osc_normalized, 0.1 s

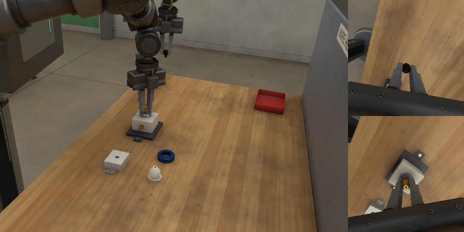R 449 18 88, -1 0 -100, 78 62 -1, 17. L 479 269 196, 0 0 -100, 100 0 0, 17. Base. Camera 603 -946 575, -6 88 -47, 99 10 6

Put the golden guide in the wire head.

[0.001, 0.001, -0.007, 0.000, 0.000, 0.000, 0.80, 0.000, 0.000, 0.000, 0.000, 0.000, 0.000, 0.80, 0.000, 0.000, 0.000]
